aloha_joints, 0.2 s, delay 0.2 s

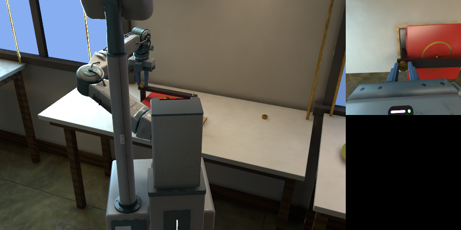R joints -58 73 -101 93 71 100 164, 571 100 199, -1 0 -100, -39 -92 0, 25. Torso joints 421. Base. Camera -1002 67 939, 86 -6 -50, -7 -100 0
[-1.012, 1.266, -1.767, 1.629, 1.247, 1.744, 2.865, 0.22, 0.421, 0.000, 0.000, 0.000]

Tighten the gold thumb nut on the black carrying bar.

[-1.020, 1.227, -1.728, 1.630, 1.213, 1.704, 2.399, 0.36, 0.421, 0.000, 0.000, 0.000]
